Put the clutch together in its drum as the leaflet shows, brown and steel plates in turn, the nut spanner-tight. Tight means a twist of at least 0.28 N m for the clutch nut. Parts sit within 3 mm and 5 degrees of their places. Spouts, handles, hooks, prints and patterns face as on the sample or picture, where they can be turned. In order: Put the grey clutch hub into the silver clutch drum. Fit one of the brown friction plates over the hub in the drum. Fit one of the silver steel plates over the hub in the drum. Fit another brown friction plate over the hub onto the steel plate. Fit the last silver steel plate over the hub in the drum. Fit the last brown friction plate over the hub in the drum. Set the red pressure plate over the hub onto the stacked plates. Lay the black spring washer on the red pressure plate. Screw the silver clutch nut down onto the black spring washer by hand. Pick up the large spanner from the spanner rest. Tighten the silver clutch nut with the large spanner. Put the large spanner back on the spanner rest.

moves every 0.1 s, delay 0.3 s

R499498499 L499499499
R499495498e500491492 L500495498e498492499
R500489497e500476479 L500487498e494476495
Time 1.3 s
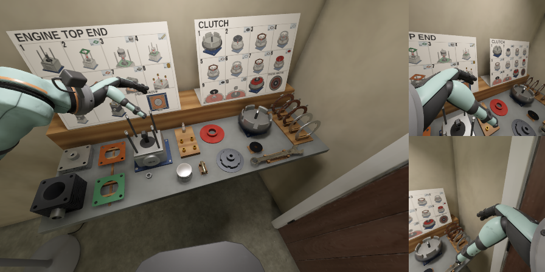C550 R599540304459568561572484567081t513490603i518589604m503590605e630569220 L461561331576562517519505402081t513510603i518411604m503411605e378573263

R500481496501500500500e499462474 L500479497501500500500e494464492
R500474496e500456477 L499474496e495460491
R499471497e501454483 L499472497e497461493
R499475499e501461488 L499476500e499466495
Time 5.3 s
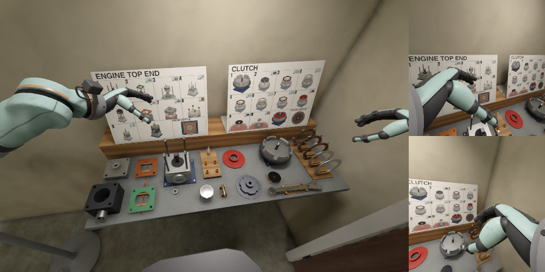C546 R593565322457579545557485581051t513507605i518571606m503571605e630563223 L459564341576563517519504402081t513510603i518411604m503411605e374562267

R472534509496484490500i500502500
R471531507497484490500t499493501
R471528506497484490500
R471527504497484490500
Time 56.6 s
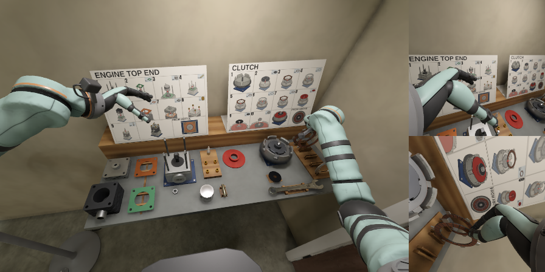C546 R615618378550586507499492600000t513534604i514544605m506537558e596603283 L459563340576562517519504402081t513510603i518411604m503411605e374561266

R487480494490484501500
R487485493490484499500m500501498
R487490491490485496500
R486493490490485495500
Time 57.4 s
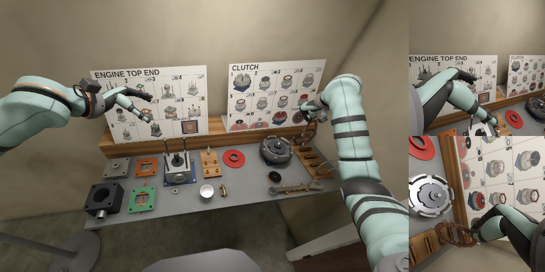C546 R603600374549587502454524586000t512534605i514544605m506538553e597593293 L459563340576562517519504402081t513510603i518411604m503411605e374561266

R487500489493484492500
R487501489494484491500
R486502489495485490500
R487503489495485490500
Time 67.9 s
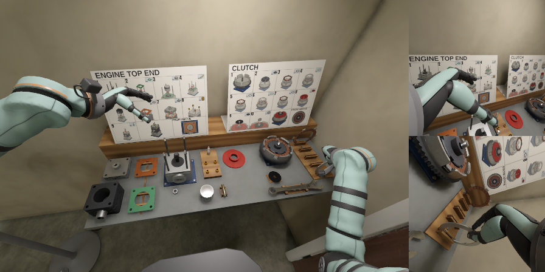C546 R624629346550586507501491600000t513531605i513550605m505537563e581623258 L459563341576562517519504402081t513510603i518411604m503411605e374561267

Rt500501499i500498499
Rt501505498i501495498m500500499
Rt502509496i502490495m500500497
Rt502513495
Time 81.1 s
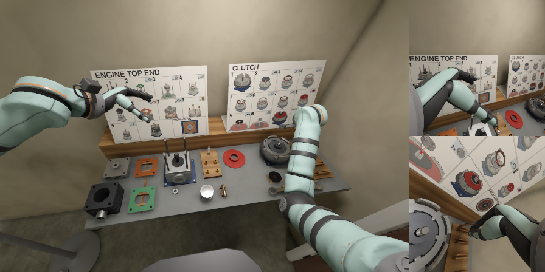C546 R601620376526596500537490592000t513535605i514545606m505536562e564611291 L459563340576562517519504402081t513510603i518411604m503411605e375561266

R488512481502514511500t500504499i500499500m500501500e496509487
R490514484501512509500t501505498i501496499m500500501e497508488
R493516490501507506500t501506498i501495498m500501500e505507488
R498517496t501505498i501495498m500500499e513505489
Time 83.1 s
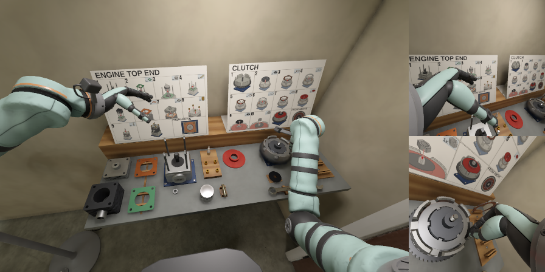C546 R592627363500600500567500575000t512534605i515542605m505537556e567618281 L459563340576562517519504402081t513510603i518411604m503411605e374561266

hold
hold
hold
Rt501503499i500501500
hold
Rm500500501
hold
hold
hold
Rm500500499
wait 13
Rt500503499
hold
Rt500504498
Rt501505498i501499499m500500499
Rm500500498
Rm500500498
R502496501499498498500t500503499i500501500
R505493505499495496500t500496499i500508501m500500501
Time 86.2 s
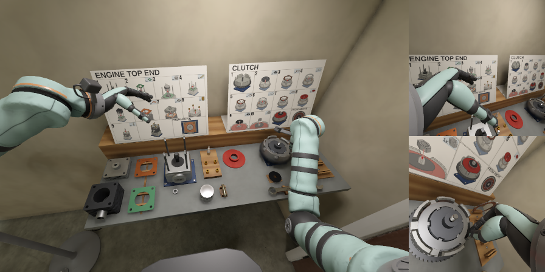C546 R592627363500600500567500575000t512533604i515542605m505537561e567618281 L459563340576562517519504402081t513510603i518411604m503411605e374561266

R507489510499491494500t500489500i499517502m500500503
R510485514498488491500t500488500i498519502
R512484516498487489500i497514500
R511483516498487489500t500496500i498507499m500500501
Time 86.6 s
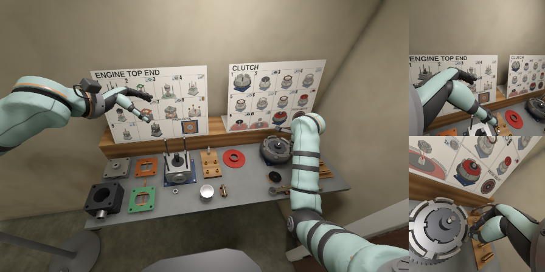C546 R594625365504600499562498578000t512532604i515543606m505537560e568617282 L459563340576562517519504402081t513510603i518411604m503411605e374561266

R511484516498486490500i499500498
R512486516498486490500t501501500
R512489518499486490500i500499499
R513493519499486489500
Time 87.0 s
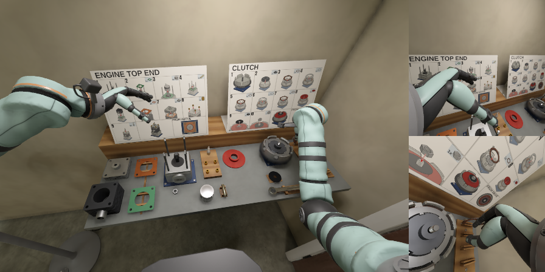C546 R599618372521598498545492589013t512522604i513558607m505537562e576612286 L459563340576562517519504402081t513510603i518411604m503411605e374561266

R513496519498486489500
R513497520498486490500
R514501518499487491500t500501500
R514508513499489492500
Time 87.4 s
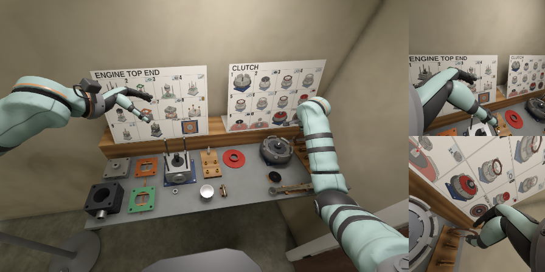C546 R605615381537593501523490597012t513522604i513556606m505537562e585606290 L459563340576562517519504402081t513510603i518411604m503411605e374561266

R512511507500493494500
R510512502
R508513500
R507513500
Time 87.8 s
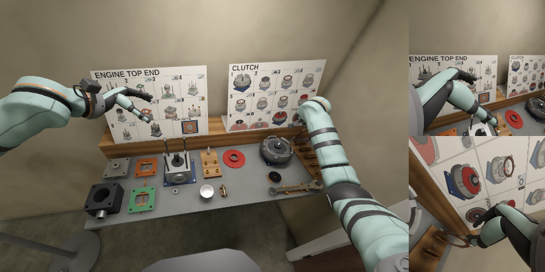C546 R611617388549587506504491600011t513523604i513556606m505537562e591599292 L459563340576562517519504402081t513510603i518411604m503411605e374561266

R507512500
R506509500500499500500
R504505499
hold
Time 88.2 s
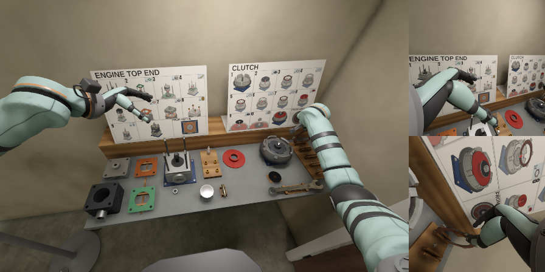C546 R614623389549587507503490599011t513523604i513556606m505537562e593599291 L459563340576562517519504402081t513510603i518411604m503411605e374561266

R500499499
hold
hold
R499498499
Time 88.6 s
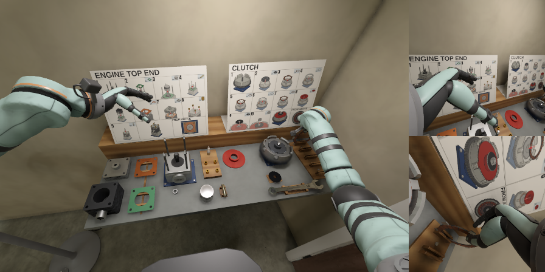C546 R617626389549587507502491600011t513523604i513556606m505537562e594599290 L459563340576562517519504402081t513510603i518411604m503411605e374561266

R498497499t500499500
R498497499500500499500t500504500i500496500
hold
Ri500496500
Rt500503500i500496500
Rt500503500i500496500
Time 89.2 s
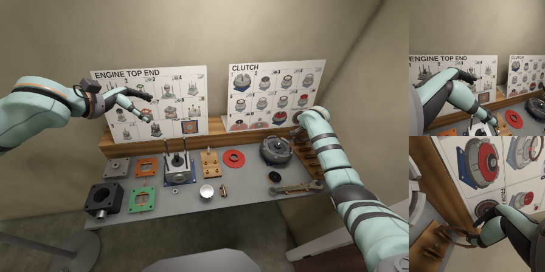C546 R616626390550586507502491600009t513524604i513555606m505537562e593599291 L459563340576562517519504402081t513510603i518411604m503411605e374561266

Rt500503500i501496500
Rt500503500i501495500
Rt500504500i501495500
Ri501495499
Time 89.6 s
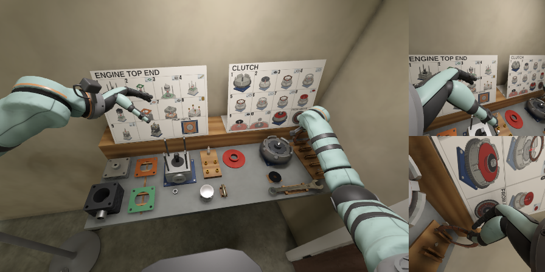C546 R616626390550586507502491600003t513528604i513550606m505537562e593599291 L459563340576562517519504402081t513510603i518411604m503411605e374561266

Rt500504500i500496499
Rt500502500
Rt500503499i500496499
R499494499t500507497i501492497m500500498
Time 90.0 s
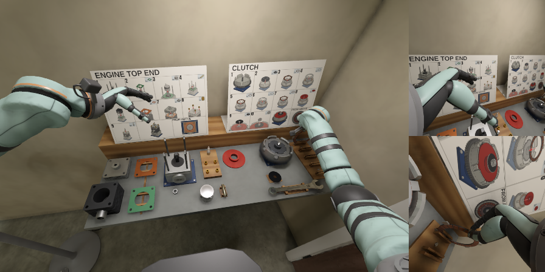C546 R616626390550586507502491600000t513532604i514546606m505537562e593599291 L459563340576562517519504402081t513510603i518411604m503411605e374561266

R496486498t501510496i502489496m500500497e503496501
R493477498499498501500
R490470498498495501500i502490496m500500497
R488467497495492501500m500500497
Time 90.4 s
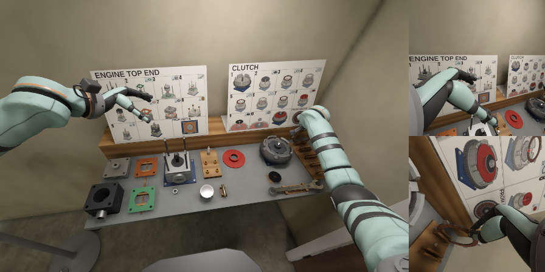C546 R616624390550586507502491600000t513533604i514544605m505537561e593599291 L459563340576562517519504402081t513510603i518411604m503411605e374561266

R487468497491488502500
R487472497490485503500m500500497
R487474496490484503500
R487477493489485501500
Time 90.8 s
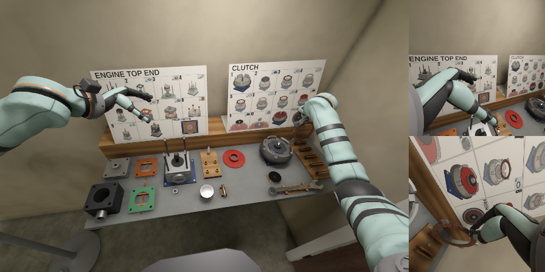C546 R611612389548587507492496600000t513533604i515543605m505537558e595596292 L459563340576562517519504402081t513510603i518411604m503411605e374561266

R487483491489485499500m500500498
R487488489490485497500
R487492486491485496500
R488496484491484495500m500501498
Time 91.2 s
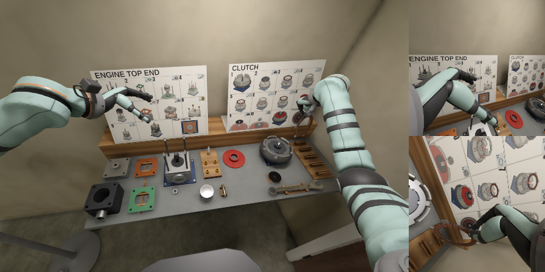C546 R605602387545589503469512594000t513533604i515543605m505537555e595589297 L459563340576562517519504402081t513510603i518411604m503411605e374561266

R488498484490484494500
R487498484491485493500
R487499484492485493500
R487501484493485492500
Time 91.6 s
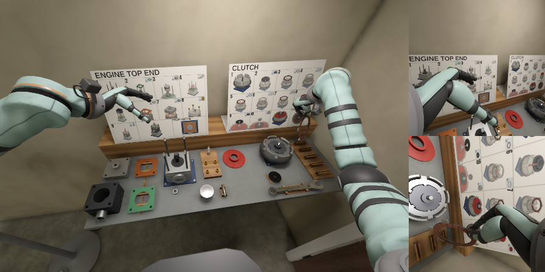C546 R601600382550587503451526583000t513533604i515543605m505537554e596588298 L459563340576562517519504402081t513510603i518411604m503411605e374561266

R487501484494485491500
R487502484494485491500
R488503483495485490500
R489503484496485490500t502510496
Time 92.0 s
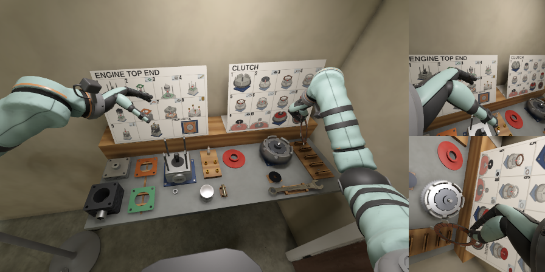C546 R595600375559581506437541566000t513533604i515543605m505538552e596589297 L459563340576562517519504402081t513510603i518411604m503411605e374561266

R489504486496485490500e500508494
R490505488497485490500
R491506489498485490500
R493506490500485489500
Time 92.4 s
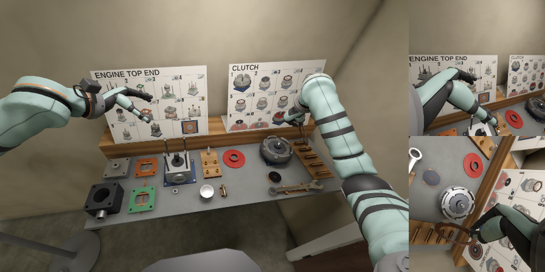C546 R590601369569571515431556546000t513533604i515543605m505538552e598591294 L459563340576562517519504402081t513510603i518411604m503411605e374561266

R494508491500485489500
R494508493500485490500
R494508493501485490500
R495509493501485489500
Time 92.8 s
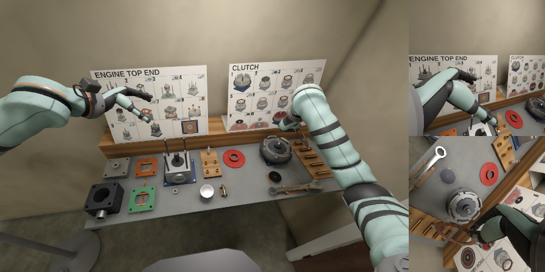C546 R586605364574558533434570527000t513533604i515543605m505538552e599595290 L459563340576562517519504402081t513510603i518411604m503411605e374561266

R496509493501484489500
R495510493502484490500
R495512493502485490500
R496513493502485489500
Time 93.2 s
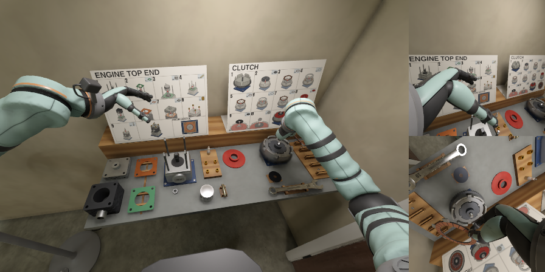C546 R584609362573545551441580512000t513533604i515543605m505538552e601598285 L459563340576562517519504402081t513510603i518411604m503411605e374561266

R496513493503485489500
R495513493503484490500
R496513493503484490500
R497513493504485490500
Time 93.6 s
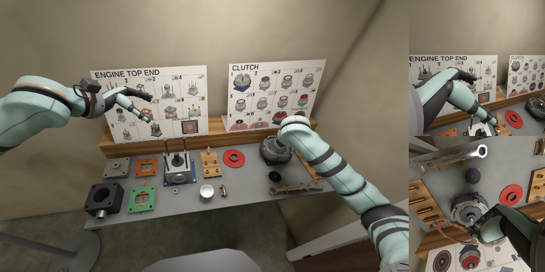C546 R582614360565532569454589503000t513533604i515543605m505538552e605599279 L459563340576562517519504402081t513510603i518411604m503411605e374561266

R497513493505485490500
R496514494505485491500
R497515494506485492500
R498513495505487493500
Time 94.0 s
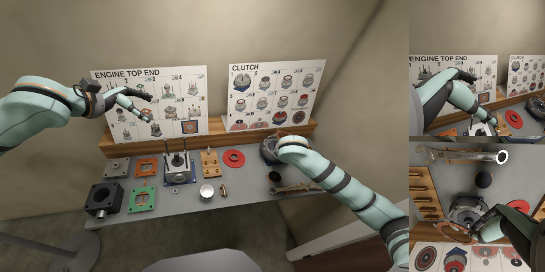C546 R580620358552520583466594498000t513533604i515543605m505538552e610598272 L459563340576562517519504402081t513510603i518411604m503411605e374561266

R498508496504490494500e505498490
R499504497503494497500
hold
hold
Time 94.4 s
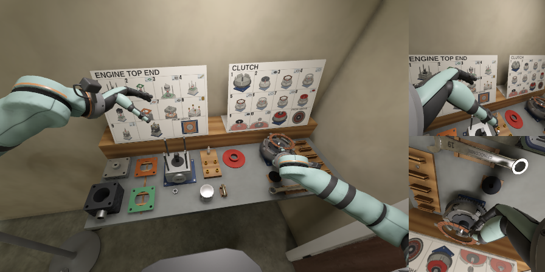C546 R577627357533506594480598501000t513533604i515543605m505538552e615596265 L459563341576562517519504402081t513510603i518411604m503411605e374561267

R500499499500499499500
R500505498501497499500
R501511496502496499500
R501512496
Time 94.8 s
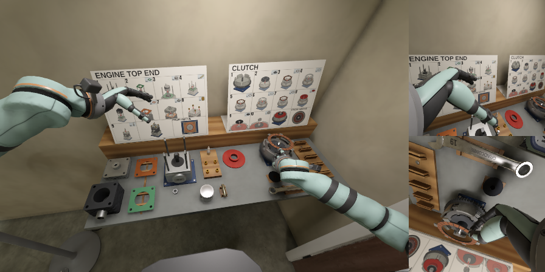C546 R577628356530504595481598502000t513533604i515543605m505538552e616596263 L459563341576562517519504402081t513510603i518411604m503411605e374561267

R500509498501499500500
R499507499
R499506499t502508498i501493498
R500502499t501503499i500498499
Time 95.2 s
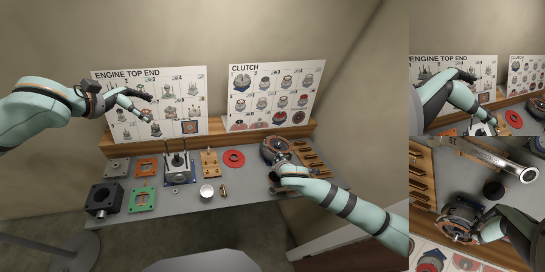C546 R577633356526502597483598503000t513533604i515543605m505538552e616596262 L459563341576562517519504402081t513510603i518411604m503411605e374561267

R500498499t500499500i500500499
R500496499t500499500i500501500
R500496499t500498500i500502500
Rt500498500i500502500
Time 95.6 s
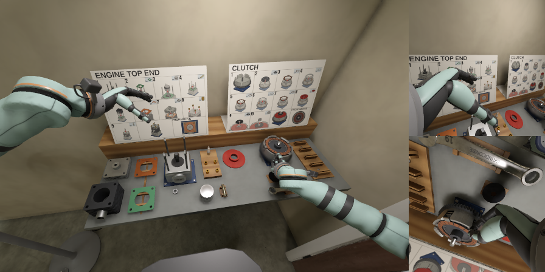C546 R577635356525502597483598503000t514533604i515544606m505538552e616597261 L459563341576562517519504402081t513510603i518411604m503411605e374561266

Rt500496500i500504500
Rt500498500i500503500
Rt500500499
Rt500501500
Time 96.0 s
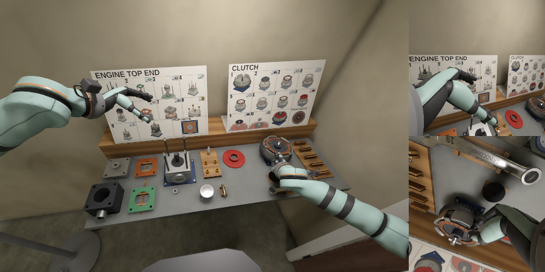C546 R577634356525502597483598503000t513530604i515546605m505538552e616597261 L459563341576562517519504402081t513510603i518411604m503411605e374561267

R498499494i499502500
R495498487
R494489485t500494500i499509500m500500502
R493477486500501501500t500487500i499514500m500499506
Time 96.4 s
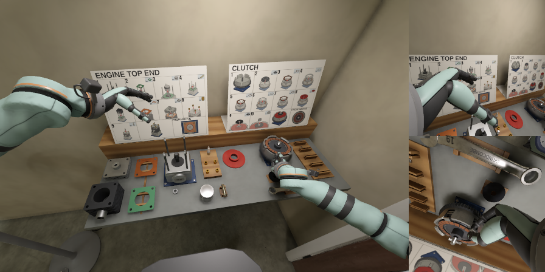C546 R577634356525502597483598503001t513529604i515547605m505538552e616597261 L459563341576562517519504402081t513510603i518411604m503411605e374561267

R489479492499504506500t499482500i499518500m500499504
R486489500499508512500t499480500i499519500m500499506
R484495504499509515500t500485500i500514500m500500505
R483498505498509515500m500500505
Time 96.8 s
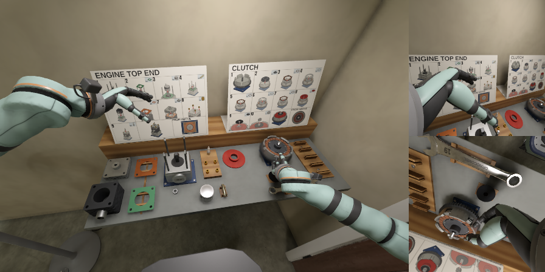C546 R574628350527503596481598503013t513522604i513558605m505537556e617596259 L459563341576562517519504402081t513510603i518411604m503411605e374561267

R483499505498510515500
R484499504499510515500t500498500i500501500
R484500504499510516500
R484499505498510516500
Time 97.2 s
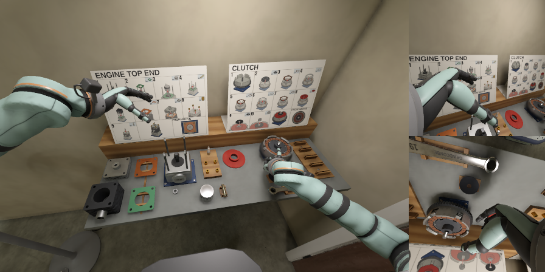C546 R567627351538513592460592504038t513505604i513574605m505537562e611603261 L459563341576562517519504402081t513510603i518411604m503411605e374561267

R485499505498509515500
R485499505499509515500e478515505
R484499504499510515500e477514505
R485499504498510515500e478511506
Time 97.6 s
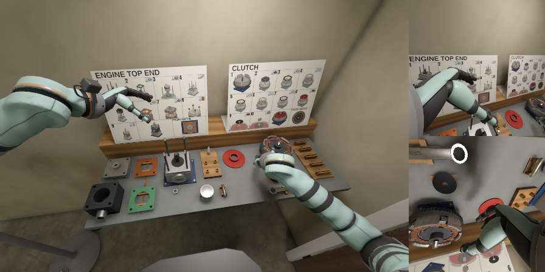C546 R561628354548526584440580509040t513503604i513575605m505537562e602610265 L459563341576562517519504402081t513510603i518411604m503411605e374561267

R485499505498510515500
R485499505499510515500
R485500504499509515500
R485499504499509515500
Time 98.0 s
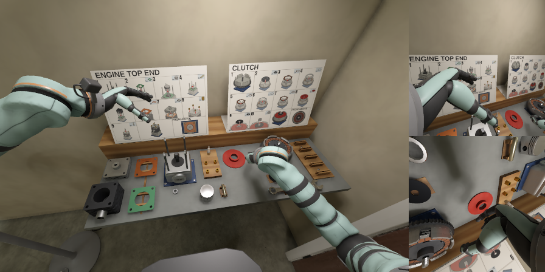C546 R554629356552540575426564518040t513503604i513575605m505537562e593615267 L459563341576562517519504402081t513510603i518411604m503411605e374561266

R486499505499510516500
R486499505498510516500
R485499505498509515500
R486499505499509515500
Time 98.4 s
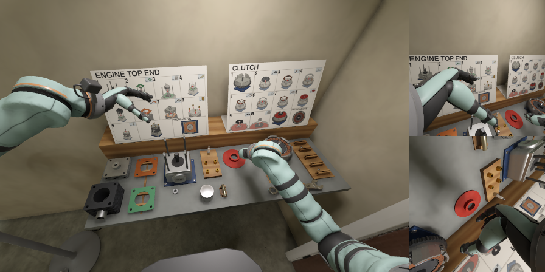C546 R548630357552552568417549527040t513503604i513575605m505537562e584619269 L459563340576562517519504402081t513510603i518411604m503411605e374561266

R486499504499510515500
R486500504499510515500
R486500505499509515500
R487500505498509515500
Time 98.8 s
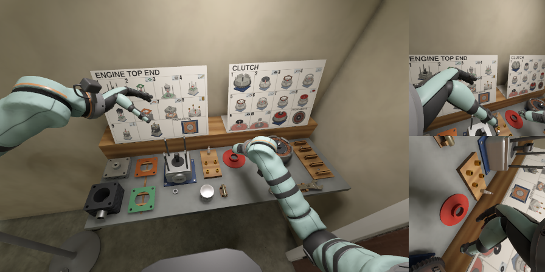C546 R541630360548566558412529539040t513503604i513575605m505537562e576621270 L459563340576562517519504402081t513510603i518411604m503411605e375561266

R488507505499509514500e492501501
R491518505499508512500e502500499
R496525504499505508500
R501528503
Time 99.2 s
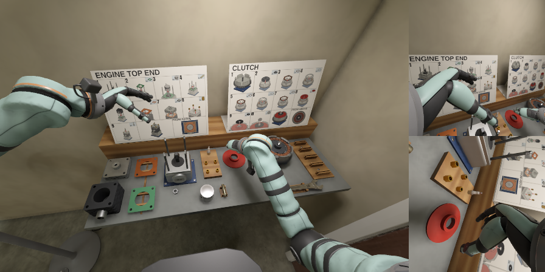C546 R534632362538579549416508553040t513503604i513575605m505537562e568623271 L459563340576562517519504402081t513510603i518411604m503411605e375561266

R502524502
R502517501
R501509500
R501502499
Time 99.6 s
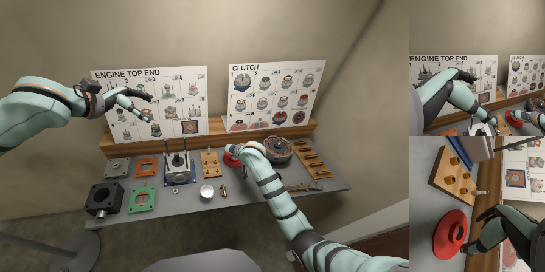C546 R532642364533583545419501558040t513503604i513575605m505537562e568623269 L459563340576562517519504402081t513510603i518411604m503411605e375561266

hold
hold
R501502500
R502505502
R503506503
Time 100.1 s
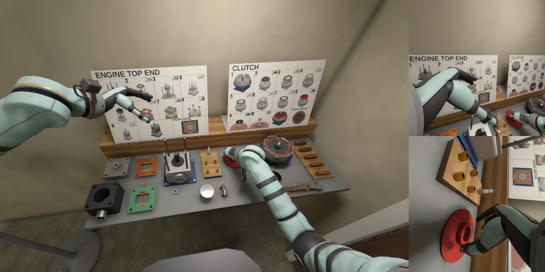C546 R533647365533583546419500558040t513503604i513575605m505537562e569623269 L459563340576562517519504402081t513510603i518411604m503411605e375561266

R504507503
R504506503
R503504502
R502502500
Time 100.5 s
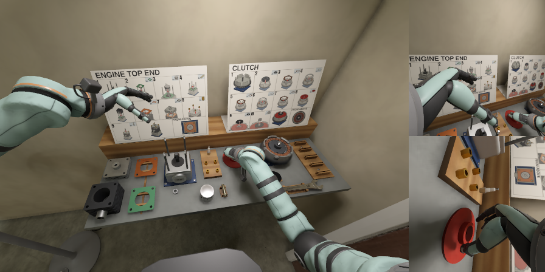C546 R533649366533583546419500558040t513503604i513575605m505537562e570623269 L459563340576562517519504402081t513510603i518411604m503411605e375561266

hold
hold
hold
Rt500506500i500495500
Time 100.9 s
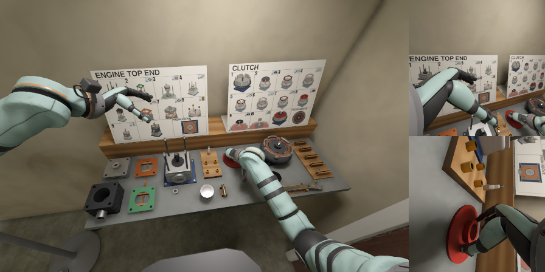C546 R534652367533583546419500558040t513503604i513575605m505537562e570623269 L459563340576562517519504402081t513510603i518411604m503411605e375561266

hold
Ri500495500
Rt500504500i500495500
Rt500504500i500495500
Rt500504500i500495500
Rt500499500i500498500
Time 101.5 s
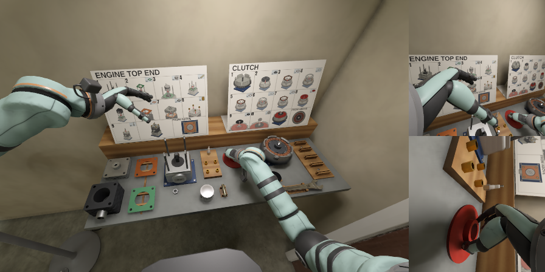C546 R534652367533583546419501558032t513509604i513570605m505537562e570623269 L459563340576562517519504402081t513510603i518411604m503411605e375561266

Rt500504500i500496500
Rt501509499i501491499m500500497
Rt501513498i501488498
hold
Rt501514498i501487498m500500497
R500494499
R500487499m500500497
